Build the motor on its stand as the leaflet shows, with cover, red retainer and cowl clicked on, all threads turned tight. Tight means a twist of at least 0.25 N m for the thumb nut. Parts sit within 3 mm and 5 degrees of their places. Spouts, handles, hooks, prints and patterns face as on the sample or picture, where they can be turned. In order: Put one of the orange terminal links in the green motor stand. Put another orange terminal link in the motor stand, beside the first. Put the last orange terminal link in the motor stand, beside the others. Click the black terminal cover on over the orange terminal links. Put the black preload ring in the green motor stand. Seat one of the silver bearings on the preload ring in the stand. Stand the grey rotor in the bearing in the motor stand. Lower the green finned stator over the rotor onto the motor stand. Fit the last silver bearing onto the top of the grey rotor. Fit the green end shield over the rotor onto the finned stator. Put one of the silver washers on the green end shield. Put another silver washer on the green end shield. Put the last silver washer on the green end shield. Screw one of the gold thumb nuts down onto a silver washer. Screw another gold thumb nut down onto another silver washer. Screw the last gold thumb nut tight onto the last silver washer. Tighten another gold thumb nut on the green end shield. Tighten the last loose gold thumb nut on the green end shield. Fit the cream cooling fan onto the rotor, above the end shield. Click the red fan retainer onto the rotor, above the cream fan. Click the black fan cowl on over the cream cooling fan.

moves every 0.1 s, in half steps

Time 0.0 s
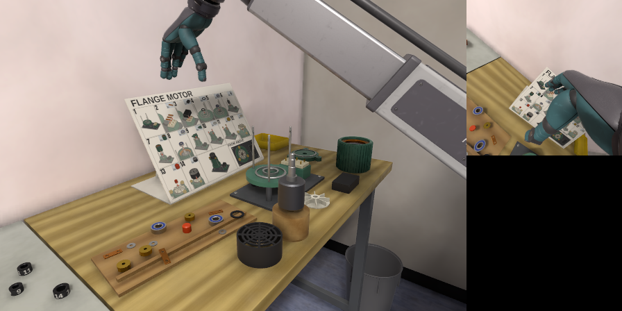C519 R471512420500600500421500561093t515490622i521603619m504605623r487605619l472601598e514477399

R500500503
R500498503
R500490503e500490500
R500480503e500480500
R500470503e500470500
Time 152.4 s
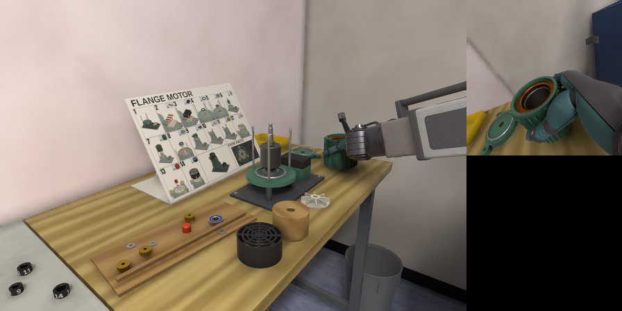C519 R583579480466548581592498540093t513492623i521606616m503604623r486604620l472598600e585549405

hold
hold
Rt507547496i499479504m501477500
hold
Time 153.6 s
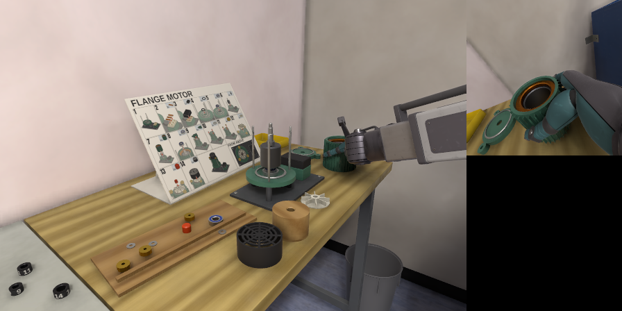C519 R583581480466548581592498540093t516492623i520607616m503603623r487603620l472598600e584551405

R501510498t502547497i501478505r501491502
R500496500
Rt498547497
hold
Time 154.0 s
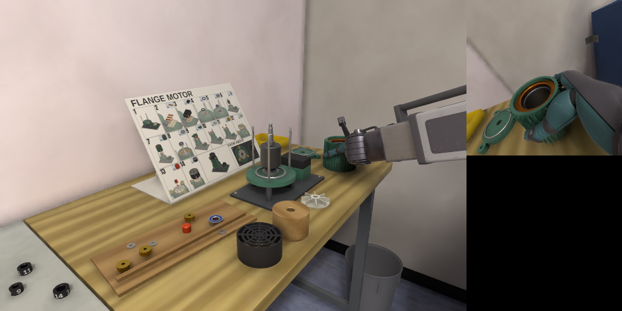C519 R583581480466548581592498540093t516492623i520607617m503603623r487602620l472598600e584551405

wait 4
R499500502t499547497i502478505m501477501
hold
hold
R498496499500500500500
hold
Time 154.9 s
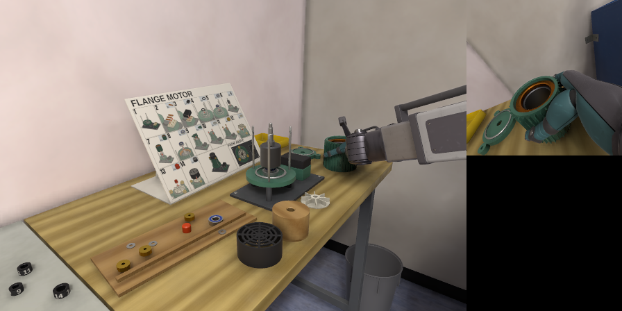C519 R583581479466547581592499539093t515492623i521607617m504603623r487603620l472598600e585551405

hold
hold
R498496499500500500500
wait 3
Rt500544498i501480504m500479501
R499500502t500521502i501491503m500489501r501496501
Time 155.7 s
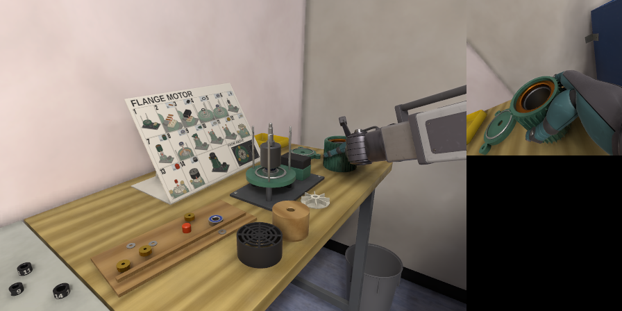C519 R583581479465547581592499539093t514492623i521607617m503603623r487603620l472598600e585551405

Rt501500500i500501500m501500500r500501500
R500500500t500499500m500501500l500501500
Ri500500499l500501499
Rt500501500i500500499m500501500r500501500l500502499
Rt500500499i500501499m500501499r500502499l500503498
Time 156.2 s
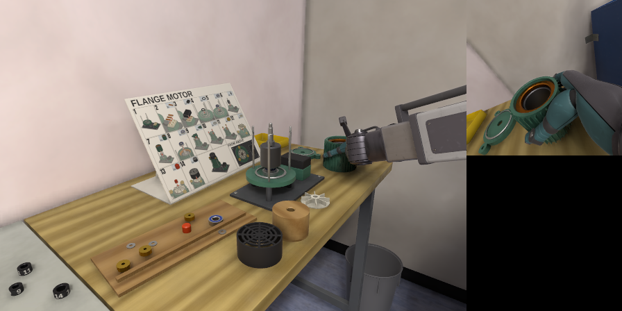C519 R583581479466547581592499540093t514488622i520609615m503605623r486604620l472600600e585551405

Rt500496497i501506496m500506496r500506497l500506496
Rt506489493i501510494m500511493r501510494l501507495
Rt502490495i501508495r501507496
Rt498495497i500503498m501505497r501506496l500505496
